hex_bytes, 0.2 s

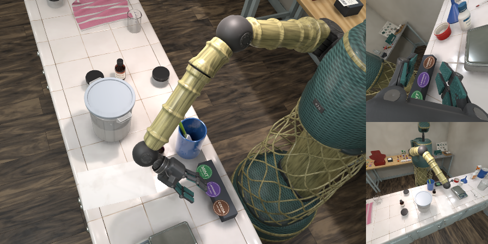R 198 1212 524, 81 50 -30, -59 74 -34, 56. Camera 1359, 10 83 55, 99 -12 0

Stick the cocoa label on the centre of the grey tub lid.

80984E91D8538759057F5
